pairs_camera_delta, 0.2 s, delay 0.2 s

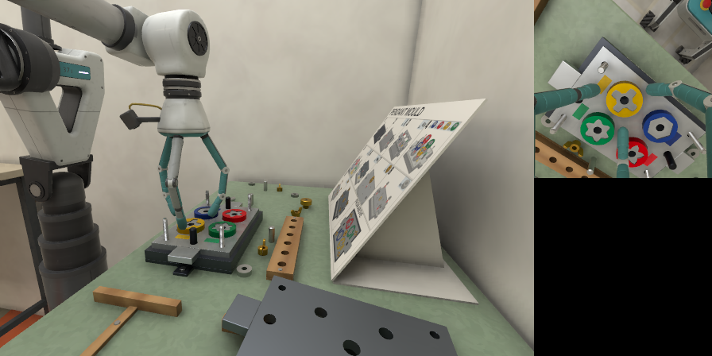R -141 66 483, -1 97 24, 4 -24 97, 65, tips 0 -39 199, 34 20 199, -34 19 200. Base. Camera 1066, 2 -97 -24

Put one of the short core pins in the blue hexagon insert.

position x=+0 y=-8 z=-2 rotation rx=+0.0 ry=+0.0 rz=+0.1 grip=+1 thumb thumb_x=+0 thumb_y=+0 thumb_z=+0 index index_x=+0 index_y=+0 index_z=+0 middle middle_x=+0 middle_y=+0 middle_z=+0 | base forward=+0 left=+0 turn_left=+0.0
